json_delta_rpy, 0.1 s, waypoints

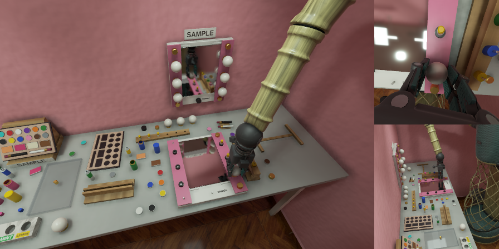R 497 -233 871, 0 -1 -100, -45 -89 1, 44. Camera 255 126 1541, 62 -32 -72, -46 -89 0

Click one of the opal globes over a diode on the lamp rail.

{"arm": {"position": {"x": -0.1, "y": -0.1, "z": 2.0}, "rotation": {"roll": 0.2, "pitch": 0.1, "yaw": -0.1}, "grip": 0.50}}
